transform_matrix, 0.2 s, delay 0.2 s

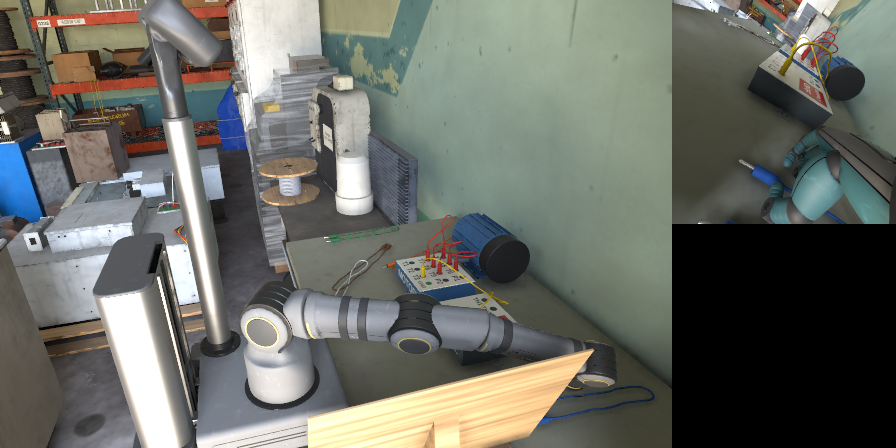R 566 -104 12, -17 5 -98, 27 96 0, 12, tips 14 21 90, 14 56 91, 6 36 62. Base. Camera 35 -741 764, 19 89 -41, 97 -23 -6
matrix: -0.948 0.271 -0.169 0.566 0.266 0.963 0.050 -0.104 0.176 0.002 -0.984 0.012; gripper: 0.012; thumb: 0.014 0.021 0.090; index: 0.014 0.056 0.091; middle: 0.006 0.036 0.062
base: 0.000 0.000 0.000

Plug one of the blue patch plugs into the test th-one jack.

matrix: -0.948 0.271 -0.168 0.563 0.266 0.963 0.049 -0.104 0.176 0.002 -0.984 -0.003; gripper: 0.013; thumb: 0.014 0.021 0.091; index: 0.014 0.058 0.091; middle: 0.006 0.037 0.061
